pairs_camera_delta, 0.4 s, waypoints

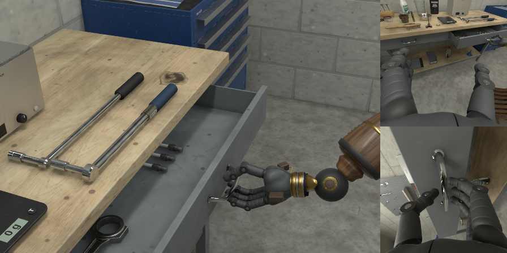R 99 140 1214, -94 3 33, 19 87 46, 24, tips 0 -19 143, 23 16 145, 0 23 147, -23 20 146. L 116 371 393, -65 -9 75, 73 -36 59, 126, tips 0 76 145, 23 -74 147, 0 -74 147, -23 -74 147. Camera 1571, -3 -84 -54

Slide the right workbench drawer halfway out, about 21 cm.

R: position x=+45 y=-12 z=-21 rotation rx=-3.0 ry=+4.0 rz=-6.1 grip=+68 thumb thumb_x=+0 thumb_y=-37 thumb_z=+2 index index_x=+0 index_y=+38 index_z=+1 middle middle_x=+0 middle_y=+31 middle_z=+0 ring ring_x=+0 ring_y=+35 ring_z=+1 | L: position x=+0 y=+0 z=+0
